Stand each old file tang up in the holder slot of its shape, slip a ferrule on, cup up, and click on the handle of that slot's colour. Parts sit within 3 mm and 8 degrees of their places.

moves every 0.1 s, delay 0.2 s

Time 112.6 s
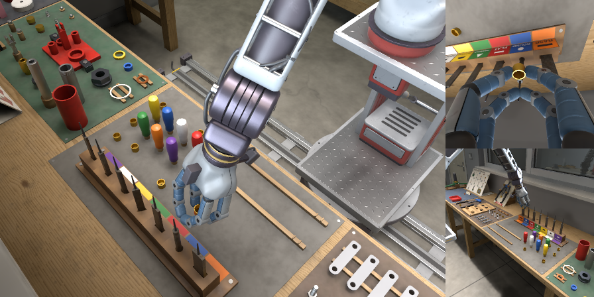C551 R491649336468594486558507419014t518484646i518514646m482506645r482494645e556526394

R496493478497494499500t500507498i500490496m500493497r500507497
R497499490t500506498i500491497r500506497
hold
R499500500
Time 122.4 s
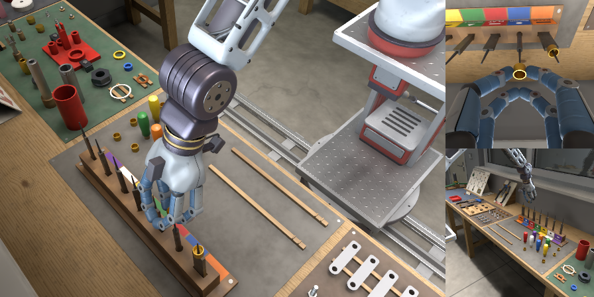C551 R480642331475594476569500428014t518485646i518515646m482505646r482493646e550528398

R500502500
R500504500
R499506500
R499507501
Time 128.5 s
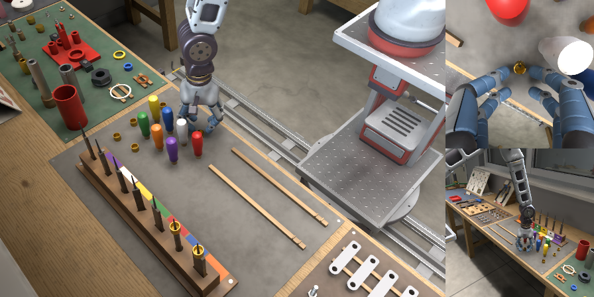C551 R489687423499600499401499511026t518479646i518521646m482521647r482479647e524537433

R500503500t500504500i500496500m500496500
Rt500504500i500496500m500496500r500505500
Rt500504500i500496500m500495500r500505500
Rt500499500i500501500r500505500
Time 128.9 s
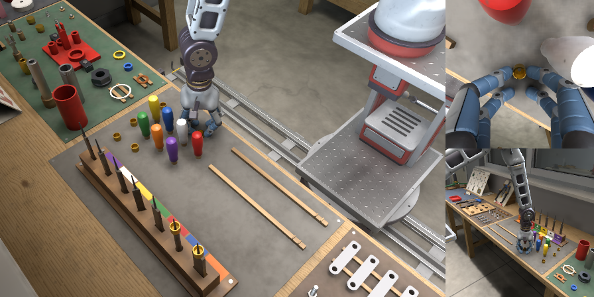C551 R489691423499600499401499511017t518483646i518517646m482516646r482485647e522541432

Rt500499500i500501500m500496500r500505500
Rm500495500r500505500
Rm500495500r500505500
Rm500495500r500505500
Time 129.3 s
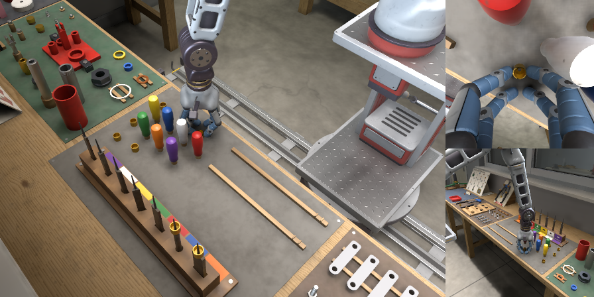C551 R489691423499600499401499511018t518483647i518517647m482511646r482490647e522541432

Rt500501500i500499500m500499500r500501500
Rt500507498i500491497m500492496r500508496
Rt500502500i500498500m500498500r500502499
Rt500502499i500497499m500496499r500505498
Rt500507497i500489496m500489495r500512495
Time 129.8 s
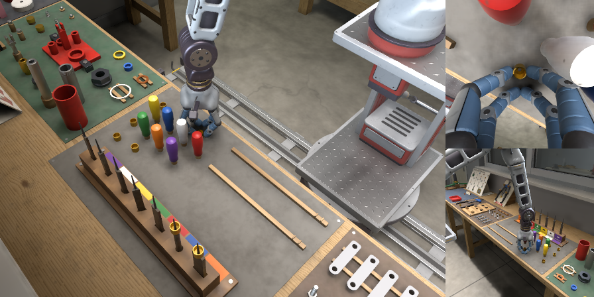C551 R489691423499600499401499511015t518485647i518516647m482507646r482494647e522541432

Rt500513494i500482492m500481490r500519490
Rt500513494i500480491m500480489r500520489
Ri500481492r500520489
R500499500
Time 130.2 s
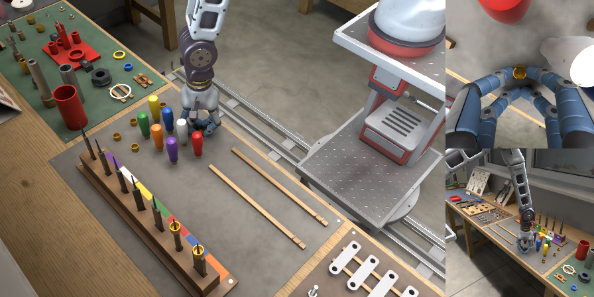C551 R489691423499600499401499511013t518486646i518515646m482506646r482495646e522541432

R500495500
R501487499
R503471497
R505457494
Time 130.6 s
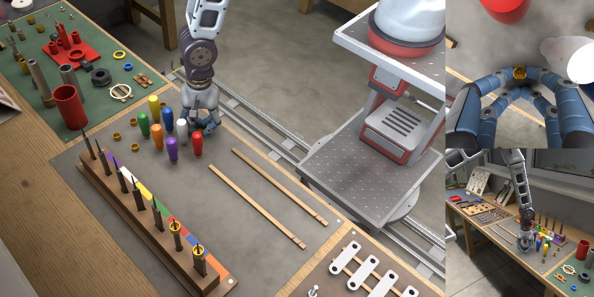C551 R489689423499600499401499511013t518486646i518515646m482506646r482496646e522540432

R510448490
R514446485500498500500
R516446479500492500500
R517449473501485499500
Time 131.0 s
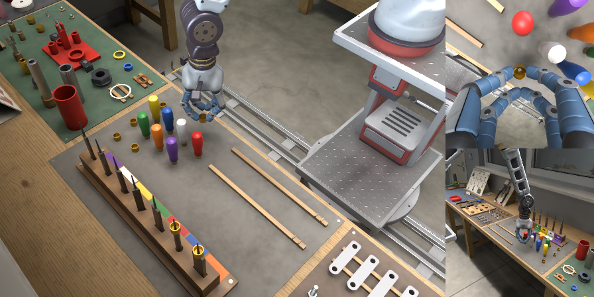C551 R493670420498600499401498511013t518486646i518515646m482506646r482496646e532527433

R515453468501475499500
R512457463500466499500
R506462458500459499500
R501468455500456499500
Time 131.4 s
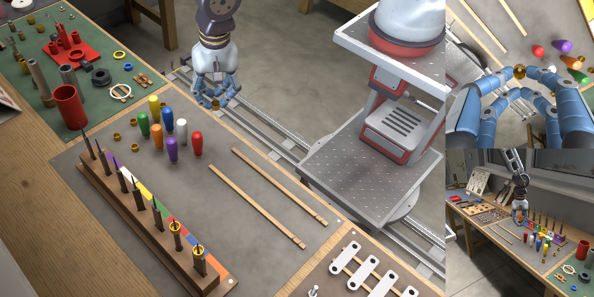C551 R500649408499600500402499482013t518486646i518515646m482506646r482496646e549511430

R494475453500455499500
R488480451500455500500
R482487451500455500500
R478493452499454500500
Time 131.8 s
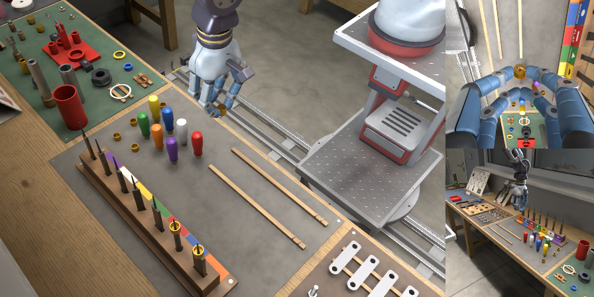C551 R499635388500600500434500425013t518486646i518515646m482506646r482496646e557508424

R473500453499454500500
R470504454500455500500
R466510454500455500500
R464514455499456500500
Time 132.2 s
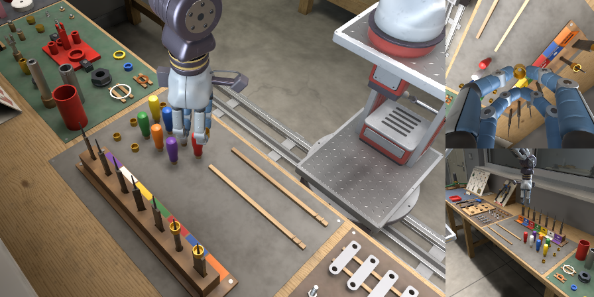C551 R489633367500600500496500400013t518486646i518515646m482506646r482496646e553515414

R465519458499460500500
R467520462499466501500
R475517473499476501500
R485511484499486501500
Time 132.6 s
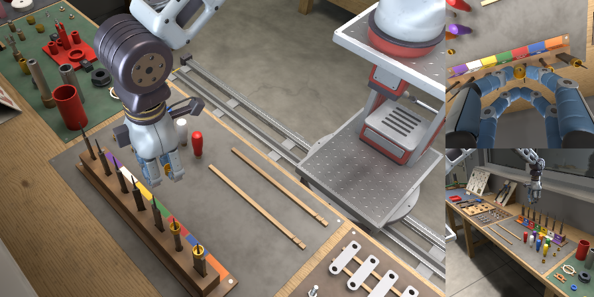C551 R474639348500600500555500416013t518486646i518515646m482506646r482496646e542533401

R493505492
hold
R500499500500500501500
hold
